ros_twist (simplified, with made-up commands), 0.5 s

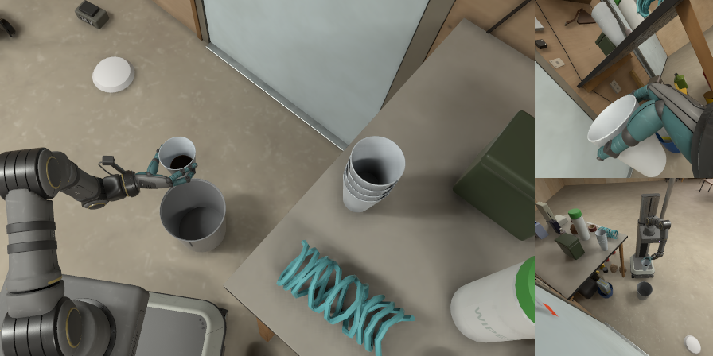R 499 -92 833, 89 -44 -11, -44 -90 3, 81, tips 12 -13 102, 18 85 106, 4 78 106. Camera 66 -374 1879, 37 5 -93, 15 -99 0

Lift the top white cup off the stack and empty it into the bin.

twist: {linear: {x: 0.000, y: 0.014, z: -0.022}, angular: {x: -0.01, y: 0.00, z: 0.01}}
gripper: {position: 0.066}
thumb: {thumb_x: 0.000, thumb_y: 0.000, thumb_z: 0.000}
index: {index_x: 0.000, index_y: 0.000, index_z: 0.000}
middle: {middle_x: 0.000, middle_y: 0.000, middle_z: 0.000}
